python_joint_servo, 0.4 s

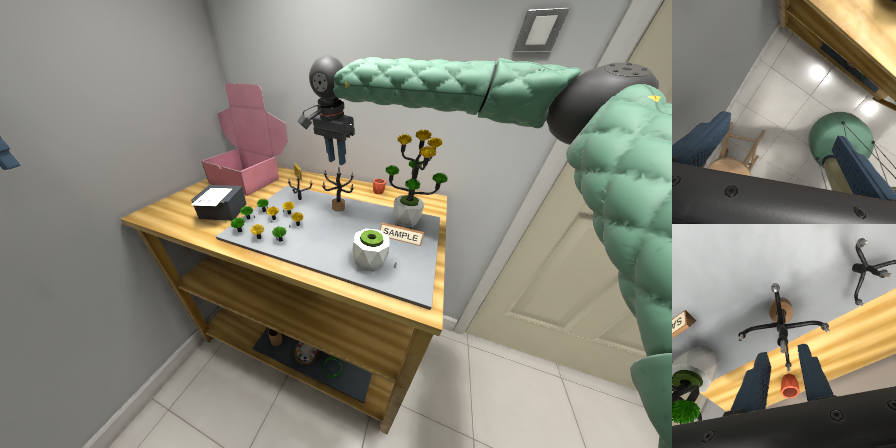R joints 110 22 -96 89 -81 95 -74, 821 13 189, 13 -11 -99, 64 77 0, 31. L joints 21 110 -1 110 115 -102 19, 519 632 284, 0 0 -100, 0 -100 0, 110. Torso joints 445. Base. Head 1 35. Camera 148 6 421, 82 1 -57, 1 -100 0
right.servo_j([1.924, 0.388, -1.671, 1.560, -1.417, 1.652, -1.298])
right.gripper.move(0.031)
left.servo_j([0.362, 1.919, -0.020, 1.919, 2.004, -1.775, 0.326])
left.gripper.move(0.110)
torso.move(0.445)
base.move(0.000, 0.000, 0.000)
head.move(0.015, 0.603)

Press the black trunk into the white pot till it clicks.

right.servo_j([1.919, 0.389, -1.674, 1.563, -1.421, 1.650, -1.300])
